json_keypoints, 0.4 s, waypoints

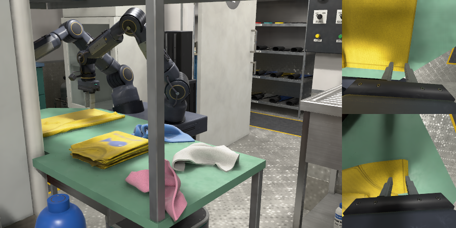R 584 -199 886, 0 1 -100, -50 -86 0, 35. L 297 -138 885, 0 1 -100, 2 -100 -1, 30. Base. Camera 1189 1248 1267, -70 -67 -26, -69 72 0
{"right": {"points": [584.4, -200.0, 1005.7, 597.9, -175.5, 885.9, 570.3, -222.9, 885.6]}, "left": {"points": [296.3, -138.2, 1005.3, 297.0, -162.8, 885.2, 296.1, -112.3, 885.5]}, "base": [0.0, 0.0, 0.000]}

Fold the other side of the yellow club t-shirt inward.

{"right": {"points": [584.2, -199.8, 1000.0, 597.9, -175.5, 880.1, 570.2, -222.8, 879.9]}, "left": {"points": [297.1, -138.0, 1000.3, 297.6, -162.5, 880.1, 296.6, -112.0, 880.5]}}
